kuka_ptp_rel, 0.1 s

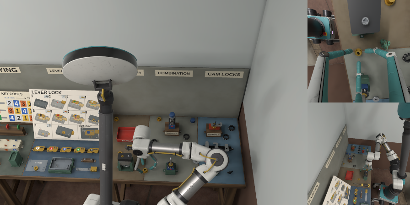R joints 146 41 -94 137 122 -84 118, 462 -74 31, 0 0 -100, 91 -42 0, 45, tips 0 -29 200, 25 14 199, -24 14 199. Torso joints 106. Base. Camera -489 -403 1668, 64 18 -74, 23 -97 -3

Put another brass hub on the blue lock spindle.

PTP_REL {A1 -0.38, A2 -0.02, A3 -0.34, A4 0.30, A5 -0.64, A6 0.34, A7 0.19}
GRIP(37.8)
SET_thumb({thumb_x 0.0, thumb_y 6.1, thumb_z 0.0})
SET_index({index_x -3.4, index_y -1.5, index_z 0.1})
SET_middle({middle_x 4.0, middle_y -3.1, middle_z 0.1})
